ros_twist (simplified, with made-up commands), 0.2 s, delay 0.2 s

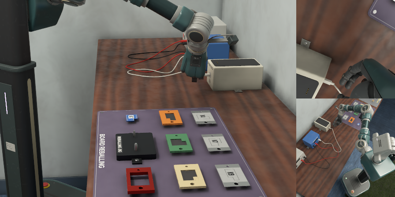R 110 -661 85, 85 41 -32, -33 -4 -94, 17, tips 15 31 124, 24 62 125, 6 63 125, -10 40 66, -22 39 59. Base. Camera -1256 -1275 536, 80 48 -35, 51 -86 0

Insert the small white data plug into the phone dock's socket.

twist: {linear: {x: -0.034, y: 0.049, z: 0.089}, angular: {x: 0.00, y: 0.00, z: 0.00}}
gripper: {position: 0.029}
thumb: {thumb_x: 0.001, thumb_y: -0.030, thumb_z: 0.000}
index: {index_x: 0.001, index_y: 0.033, index_z: 0.001}
middle: {middle_x: 0.000, middle_y: 0.034, middle_z: 0.001}
ring: {ring_x: 0.000, ring_y: 0.000, ring_z: 0.000}
little: {little_x: 0.000, little_y: 0.000, little_z: 0.000}
cmd_vel: {linear: {x: 0.000, y: 0.000}, angular: {z: 0.00}}
